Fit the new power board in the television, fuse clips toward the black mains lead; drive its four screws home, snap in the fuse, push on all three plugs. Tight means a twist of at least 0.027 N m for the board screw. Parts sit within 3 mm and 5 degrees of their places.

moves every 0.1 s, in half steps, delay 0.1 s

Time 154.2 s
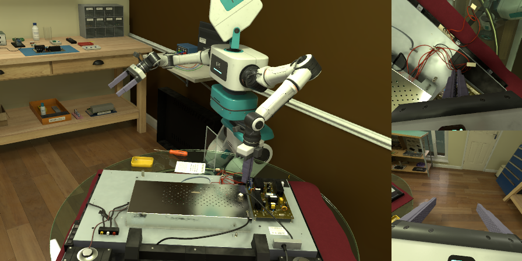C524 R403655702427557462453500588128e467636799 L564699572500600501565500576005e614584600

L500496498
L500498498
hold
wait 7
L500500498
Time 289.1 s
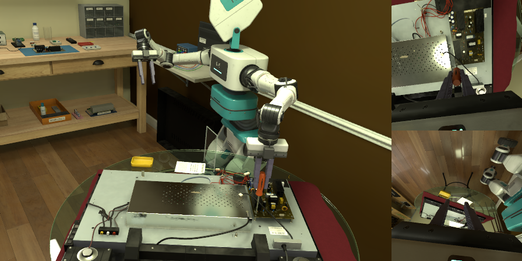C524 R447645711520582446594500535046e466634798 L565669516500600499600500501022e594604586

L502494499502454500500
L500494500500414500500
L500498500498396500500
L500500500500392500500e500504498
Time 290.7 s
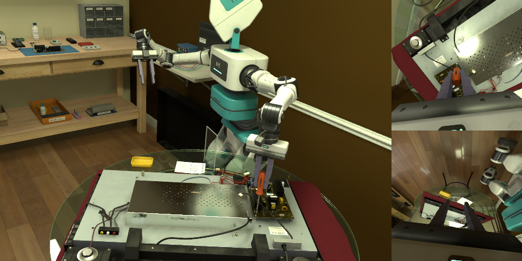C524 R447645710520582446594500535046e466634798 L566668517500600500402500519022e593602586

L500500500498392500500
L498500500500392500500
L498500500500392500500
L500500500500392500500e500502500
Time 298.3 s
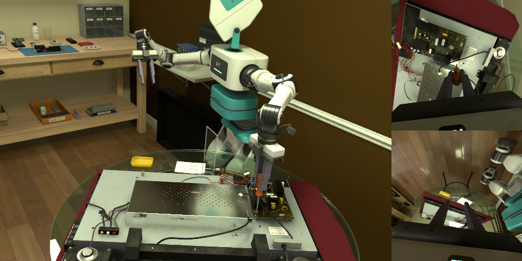C524 R447645710520582446594500535046e466634798 L565669516501600500526500403022e592601587

L500512502502610500500
L501512502502612500500
L501512502502612500500
L501512502502612500500
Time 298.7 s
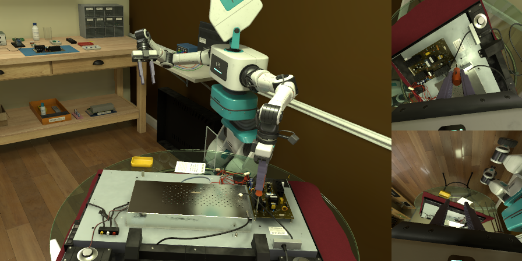C524 R447645711520582446594500535046e466634798 L565669516501600499446500416022e593601587

L503512503504612501500e506516500
L504512501504610501500
L503512503502610500500
L503512503502612500500
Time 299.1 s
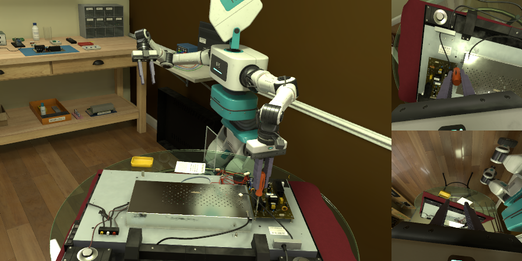C524 R447645711520582446594500535046e466634798 L565669516500600499402500483022e594603586

L504512501502612499500
L504512501502610499500
L504512501502610499500
L504512501502612499500
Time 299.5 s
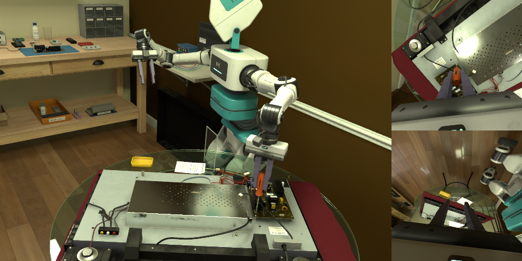C524 R447645711520582446594500535046e466634798 L565669517500600499421500561022e594603586

L504512501502612499500
L504512499502610499500
L504512499502610499500
L504512499500612498500e506512500
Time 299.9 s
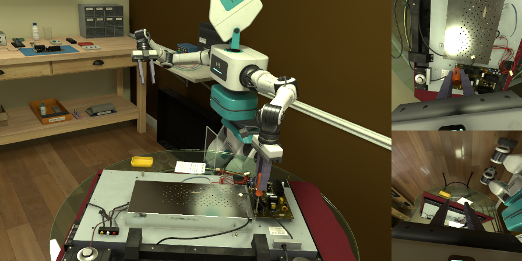C524 R447645711520582446594500535046e466634798 L566669516500600500492500600022e593603586

L504512499500612498500e506512500
L502512499500610500500e504506499
L502512499500610498500e500506498
L502512499500612498500
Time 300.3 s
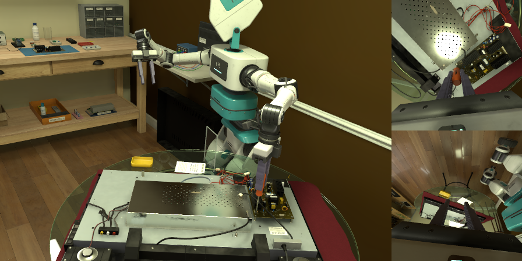C524 R447645710520582446594500535046e466634798 L566669516500600500568501573022e594604586

L502512499502612500500
L502512499502604500500
L500512498500564498500
L500512498500524500500
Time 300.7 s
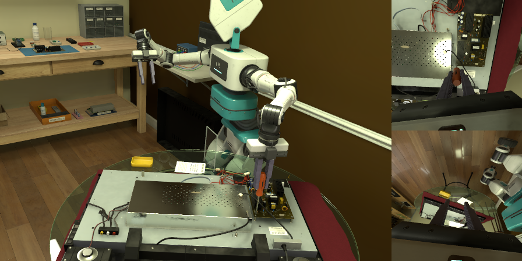C524 R447645710520582446594500535046e466634798 L566669516500600500600500505022e593604586

hold
hold
L502506499
L502500499500492500500
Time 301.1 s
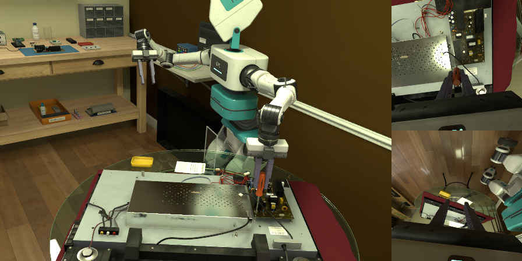C524 R447645711520582446594500535046e466634798 L566669516500600500600500501022e593604586

L502498499500454500500
L502498500500414500500
L500498500500396500500
L500500500500392500500
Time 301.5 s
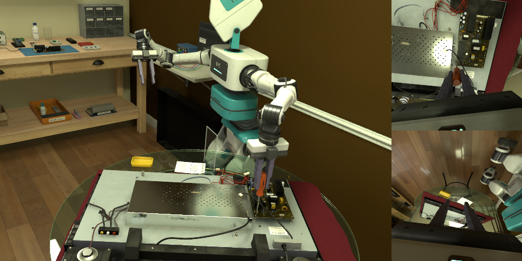C524 R447645710520582446594500535046e466634798 L566669516500600500590500544022e593604586

L502500500500392500500e502504499
L500500502500392500500
L500502502500392500500
L498500500498392500500
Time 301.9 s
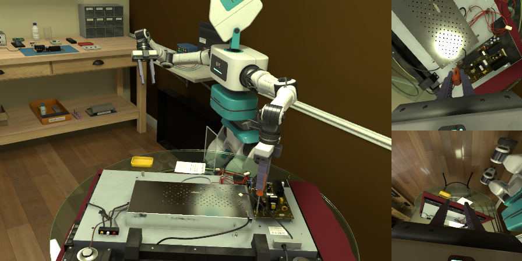C524 R447645710520582446594500535046e466634798 L566669516500600500528500596022e593604586

L500498500500392500500
L500498502500390500500
L500500502500390500500
L500500500498392500500e504504499
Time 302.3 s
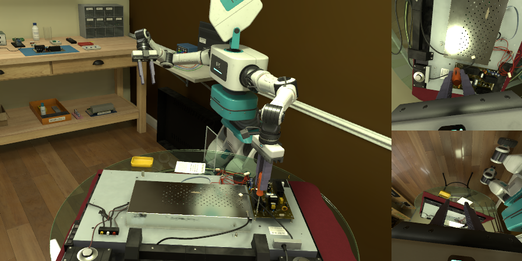C524 R447645710520582446594500535046e466634798 L566669517500600500448500585022e593603586

L500500500498392500500
L498500501500392500500
L498500500500392500500
L500500500500390500500
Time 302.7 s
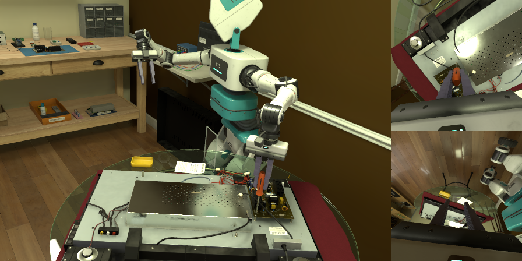C524 R447645710520582446594500535046e466634798 L566669517500600500402500519022e593603586

L500498500500390500500
L498498500500392500500
L500500500498392500500e502502499
L500500500498392500500
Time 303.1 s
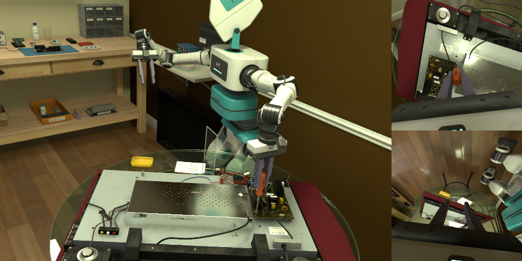C524 R447645710520582446594500535046e466634798 L566669517500600500420500440022e593602587

L500500500500392500500
L499500498500392500500
L499500498500390500500
L500500500500390500500
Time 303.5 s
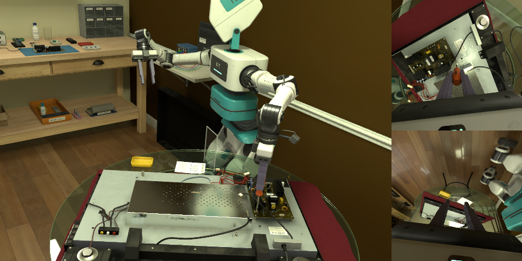C524 R447645710520582446594500535046e466634798 L565669516500600500490500400022e592601587

L502500500500392500500e500500498
L500500500500400500500
L500508500500438500500
L500514500500486500500
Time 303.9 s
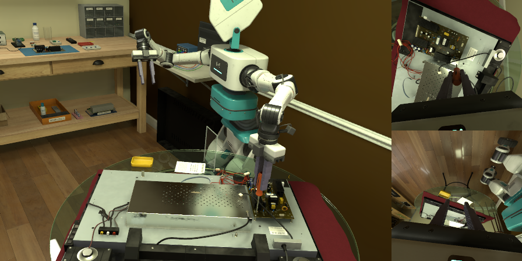C524 R447645710520582446594500535046e466634798 L565669516501600500562500421022e591600587

L500514500500542500500
L500514500502588500500
L500514500502608500500
L502514500501610502500
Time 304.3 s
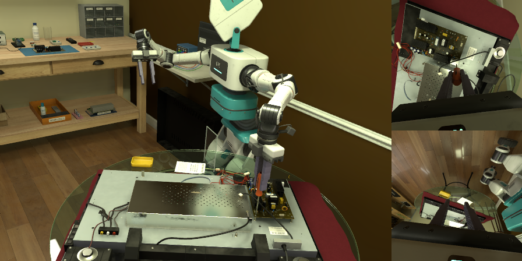C524 R447645711520582446594500535046e466634798 L565669516501600500526499403022e592601586

L501514502501610502500
L501514502502612500500
L500514502502612500500
L501514502504612501500
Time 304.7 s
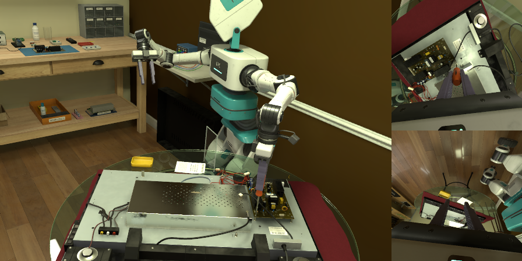C524 R447645711520582446594500535046e466634798 L565669516501600499446499416022e593601587

L501514502504612501500e504516499
L503514503502610500500
L503514503502610500500
L504514501504612501500
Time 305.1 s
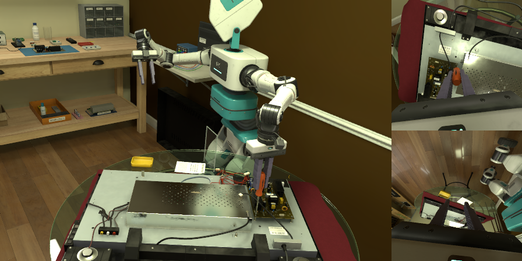C524 R447645711520582446594500535046e466634798 L565669517500600499402500483022e594603586

L504514501502612499500
L504514501502612499500
L504514501502612499500
L504514501502610499500
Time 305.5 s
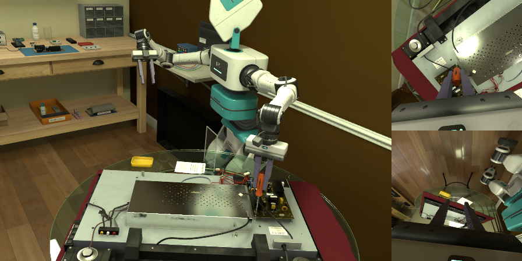C524 R447645711520582446594500535046e466634798 L565669516500600499421500562022e594603586

L504514501502610499500
L504514499502612499500
L504514499502612499500
L504514499502610500500e504516499
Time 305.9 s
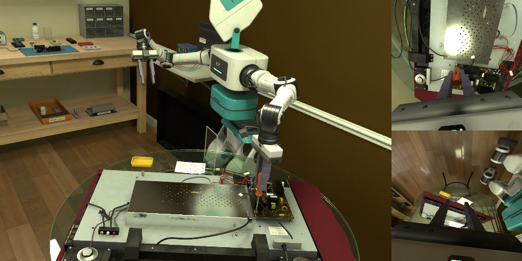C524 R447645711520582446594500535046e466634798 L565669516500600500493500600022e593603586

L504514499500610500500e509514498
L502514499500612498500e502510499
L502514499500612498500e499504498
L503514497502610500500e500506502
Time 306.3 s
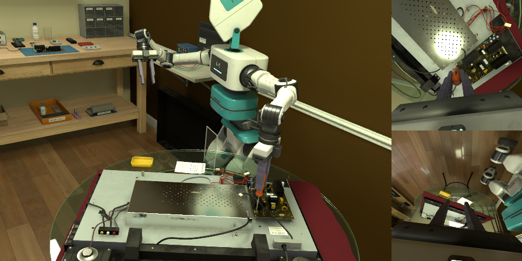C524 R447645711520582446594500535046e466634798 L565669516500600500569500573022e593605586

L502514499502610500500e500506500
L500514498500604500500
L500514498500566500500
L502514499500524500500
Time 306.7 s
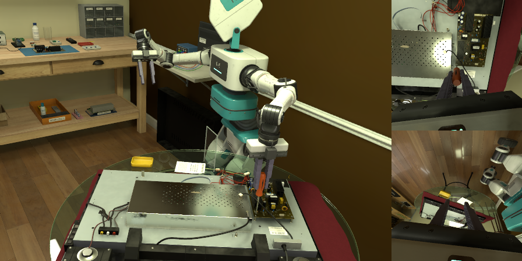C524 R447645711520582446594500535046e466634798 L566669516500600500600500505022e593605586

hold
hold
L500506498
L500500498500494500500
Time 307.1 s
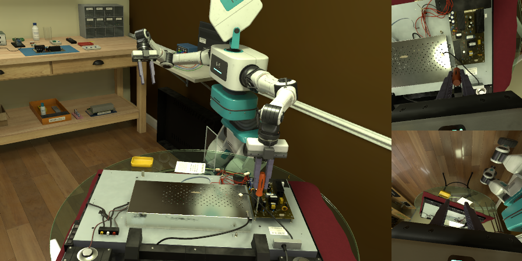C524 R447645711520582446594500535046e466634798 L566669516500600500600500501022e593605586

L502498499500456500500
L502498500500414500500
L500498500500396500500
L500500500500392500500
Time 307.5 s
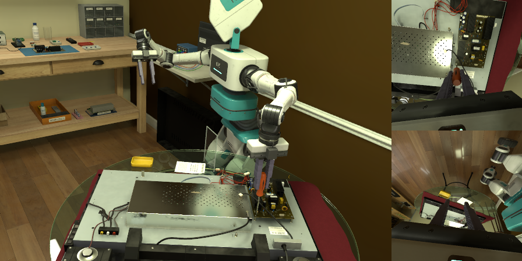C524 R447645710520582446594500535046e466634798 L566669516500600500590500544022e593604586

L502500500500392500500
L500500500500392500500
L500500500500390500500e502504500
L500500502500390500500
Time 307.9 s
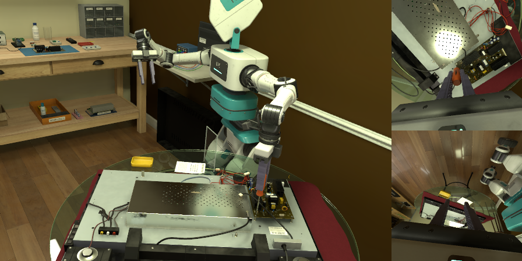C524 R447645710520582446594500535046e466634798 L566669516500600500528500596022e593604586

L500500502498392500500
L500498502498392500500
L500500500500392500500
L500500500500392500500
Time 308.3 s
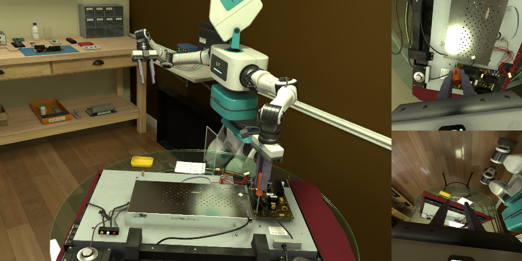C524 R447645710520582446594500535046e466634798 L566669517500600500448500585022e594603586

L500500500500390500500
L498498501498392501500
L498500500498392500500
L498500500500392500500e494500499
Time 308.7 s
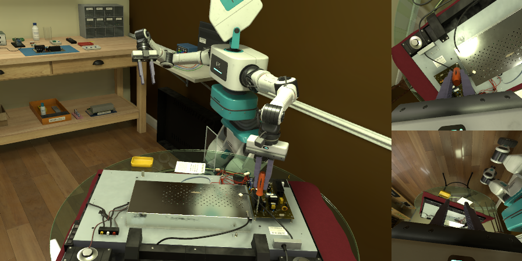C524 R447645710520582446594500535046e466634798 L566669517500600499402500519022e594602587

L500500500500390500500
L500500500500390500500
L500500500500392500500
L498500500500392500500
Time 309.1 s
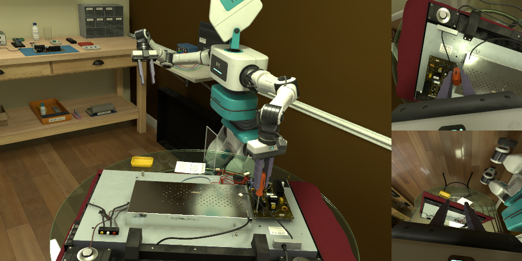C524 R447645710520582446594500535046e466634798 L566669517500600500420500440022e593602587

L498500500500392500500
L500498500500392500500e498500500
L500498500500392500500
L500500500500390500500
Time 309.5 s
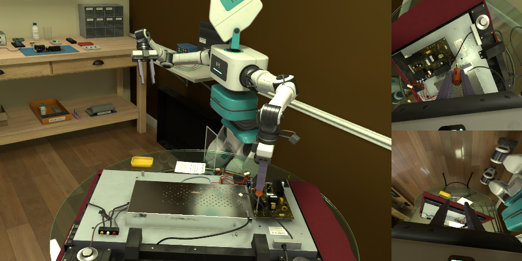C524 R447645710520582446594500535046e466634798 L565669516500600500490500400022e593601587

L500500498500390500500
L500500498500400500500
L502508500500438500500
L500514500500486500500
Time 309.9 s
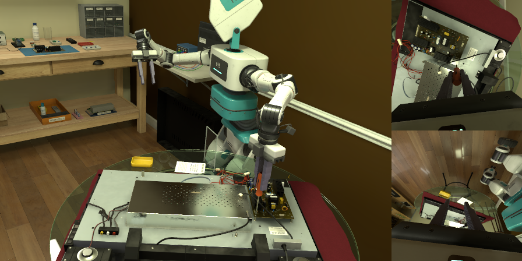C524 R447645710520582446594500535046e466634798 L566669516500600500562500421022e592600587

L500514502500544500500
L500514502502588500500
L500514500502606500500
L501514502504610501500e508516500
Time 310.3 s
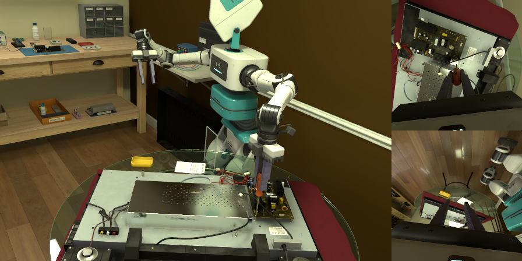C524 R447645710520582446594500535046e466634798 L565669516501600499526499404022e592600587

L501514502502612500500
L501514502502612500500
L501514502504612501500
L501514502504612501500
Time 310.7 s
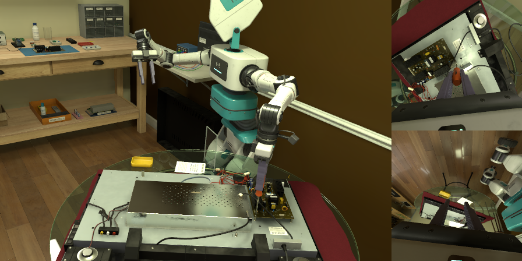C524 R447645711520582446594500535046e466634798 L565669516501600499446499416022e593602586

L503514503502610500500
L503514503502610500500
L504514501502612499500
L504514501502612499500
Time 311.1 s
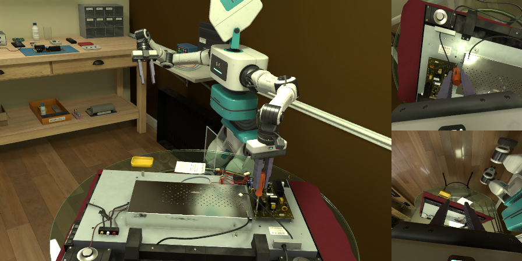C524 R447645711520582446594500535046e466634798 L565669517500600499401500483022e594603586

L504516501502610499500
L506516501502610499500e505516497
L506518500502612499500
L506518500502612499500
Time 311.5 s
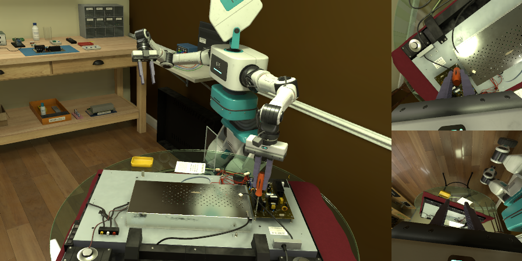C524 R447645711520582446594500535046e466634798 L565669517500600499421501561022e594604586

L504518499502612499500
L504520499502610499500
L504520499502610499500
L504522499500612500500
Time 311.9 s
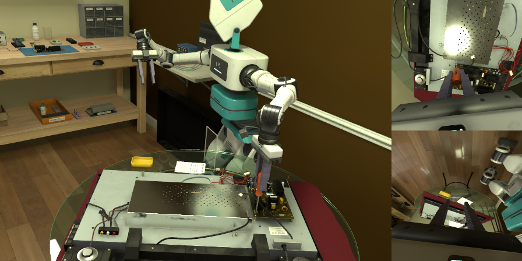C524 R447645711520582446594500535046e466634798 L565669517500600500492500600022e593604586

L505522497500612500500
L503524497502612499500
L502524499502612499500
L502524499502614499500
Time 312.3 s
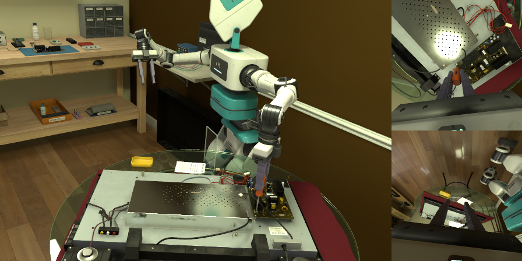C524 R447645711520582446594500535046e466634798 L565669516500600499568500574022e593604586

L504524499502614500500
L504524499502606500500e509518498
L502524499502568499500
L504524499502528499500
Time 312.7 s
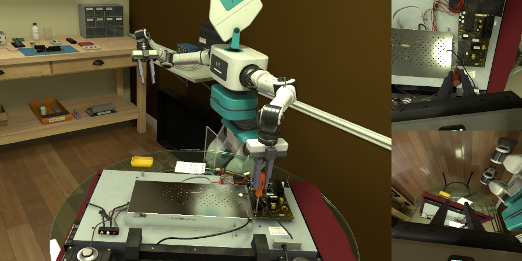C524 R447645711520582446594500535046e466634798 L565669516500600500600500507022e592605586

hold
hold
L504512499
L504500499
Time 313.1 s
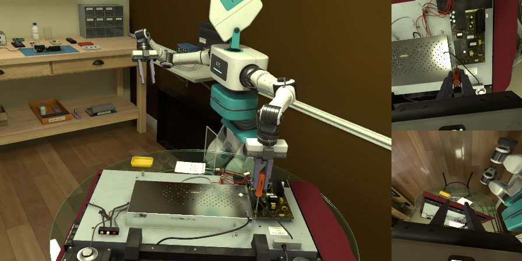C524 R447645711520582446594500535046e466634798 L565669516500600500600500502022e592605586

L504486501500504500500
L502474500
L500480502
hold
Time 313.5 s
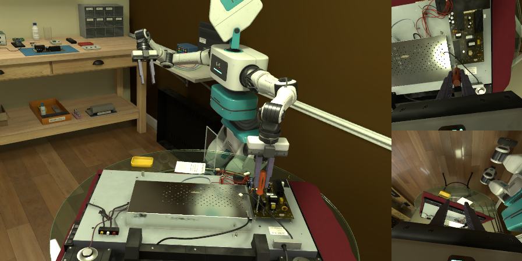C524 R447645710520582446594500535046e466634798 L566666516500600500600500501022e593603586

hold
hold
hold
R505496487 L500482500500490500500
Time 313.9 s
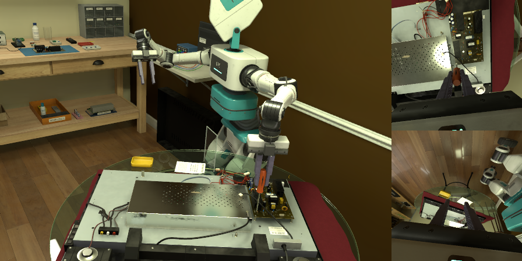C524 R447645710520582446594500535046e466634798 L566666516500600500600500501022e593603586

R509492473 L498464500500478500500
R512488468 L486450505501472502500
R512488468 L470446511501470502500
R512488468 L443450523502478507500
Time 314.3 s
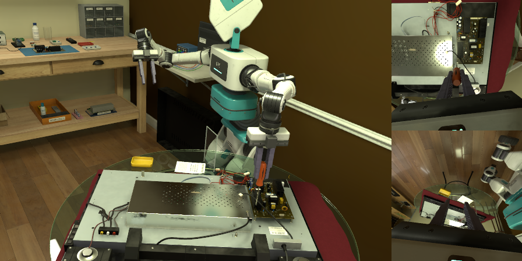C524 R450643704520582446594500535046e464633793 L563656517499600500598501520022e590598587

R513488466 L418460533503486511500
R513488466 L406468538505490512500
R513488466 L405472542507492512500
R513488466 L406478547507492512500
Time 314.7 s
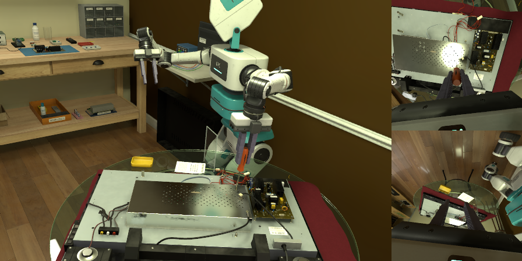C524 R453640696520582447594500535046e463630787 L543648525491600503595508529022e586594588

R513488466 L407480549507490514500
R512488470 L408482553509490513500
R510490476 L409484558511492513500
R505496487 L411488560511492513500
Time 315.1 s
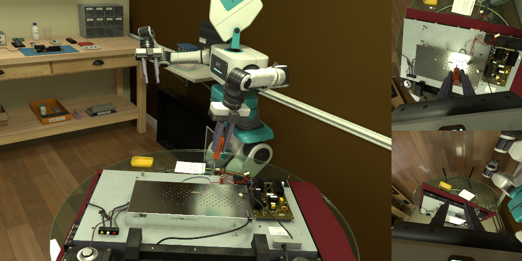C524 R455638690520582447594500535046e462628781 L523644537482598509592514537022e582591589

L414488563512492511500e487498503
R500500500 L419490568514492510500
L418494570514490510500
L422496573514490510500
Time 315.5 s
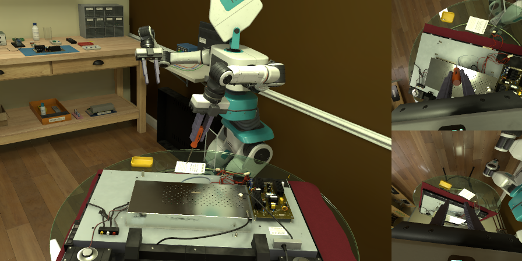C524 R455637689520582446594500535046e462628781 L504643552474595516588516544022e579589589

L425498578516492510500
L430498581516492508500
L434498582517492506500
L435496585519492507500
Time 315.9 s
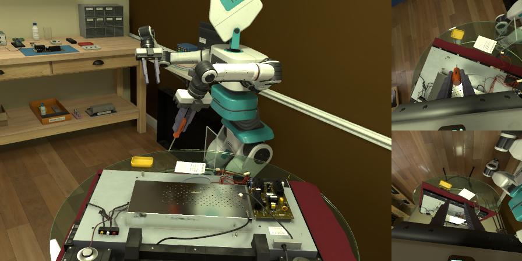C524 R455637689520582446594500535046e462628781 L489642570468591526584515552022e575588590

L439496588519492507500
L444498591519494505500
L448498594520494503500e483500502
L451496595520494501500e483502502
